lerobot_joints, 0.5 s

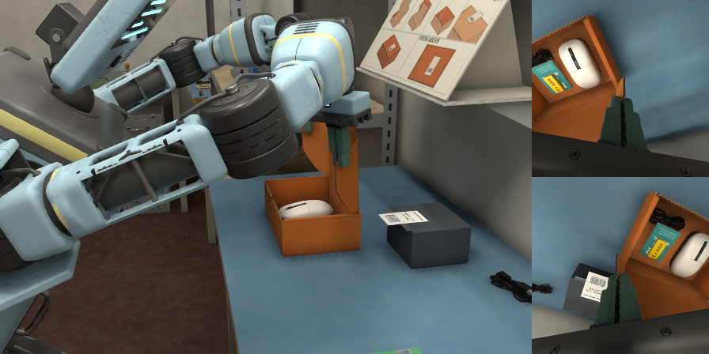R joints 146 17 -89 73 -78 97 26, 599 -78 191, 13 3 -99, -52 85 -4, 2. L joints 148 30 -93 74 -76 96 6, 620 186 190, 11 -6 -99, 63 77 3, 2. Torso joints 268. Base. Camera 278 -939 474, 20 92 -32, 98 -22 -3
{"right_j1.pos": 146.3, "right_j2.pos": 17.1, "right_j3.pos": -88.6, "right_j4.pos": 73.0, "right_j5.pos": -78.1, "right_j6.pos": 97.4, "right_j7.pos": 25.8, "right_grip.pos": 2, "left_j1.pos": 147.7, "left_j2.pos": 29.6, "left_j3.pos": -92.7, "left_j4.pos": 73.8, "left_j5.pos": -75.9, "left_j6.pos": 96.4, "left_j7.pos": 5.9, "left_grip.pos": 2, "t1.pos": 268.0, "forward.pos": 0.0, "left.pos": 0.0, "turn_left.pos": 0.0}

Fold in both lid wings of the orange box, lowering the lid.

{"right_j1.pos": 147.6, "right_j2.pos": 13.6, "right_j3.pos": -90.6, "right_j4.pos": 72.2, "right_j5.pos": -77.6, "right_j6.pos": 97.1, "right_j7.pos": 58.0, "right_grip.pos": 4, "left_j1.pos": 149.0, "left_j2.pos": 27.4, "left_j3.pos": -94.4, "left_j4.pos": 75.9, "left_j5.pos": -75.5, "left_j6.pos": 95.9, "left_j7.pos": 40.0, "left_grip.pos": 4, "t1.pos": 267.8, "forward.pos": 0.0, "left.pos": 0.0, "turn_left.pos": 0.0}
